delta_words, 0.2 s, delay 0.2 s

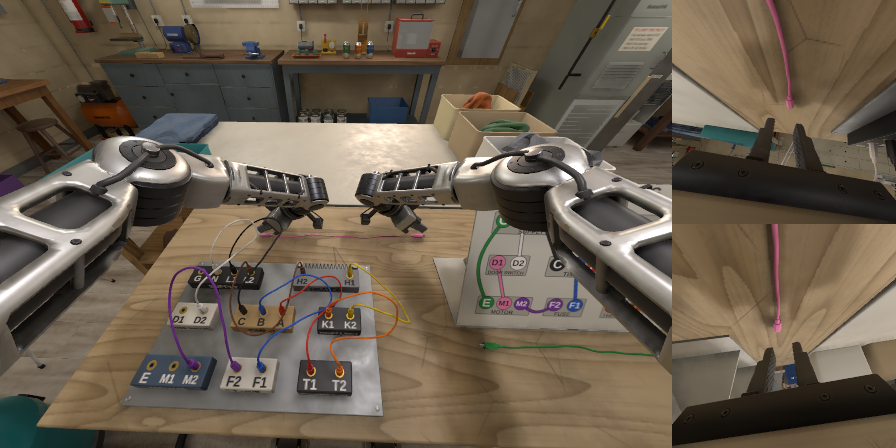R 232 441 442, 73 67 14, -19 0 98, 25. L -198 442 442, -71 67 22, -29 0 -96, 27. Base. Head 0 45. Camera 1295, 0 71 71, 100 0 0

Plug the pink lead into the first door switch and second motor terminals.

R left 1 down 35 near 2 tipaway 0 L right 1 down 35 tipaway 0 B500500500
